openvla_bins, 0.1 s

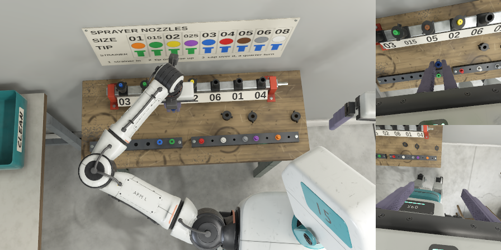R 402 1 930, 1 25 97, 100 6 -2, 128. L -47 -57 1313, 1 26 97, 100 -5 1, 18. Base. Camera 1399, -1 -25 -97

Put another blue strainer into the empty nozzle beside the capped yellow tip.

128 128 128 128 128 128 255 142 117 127 128 128 128 30 128 128 128
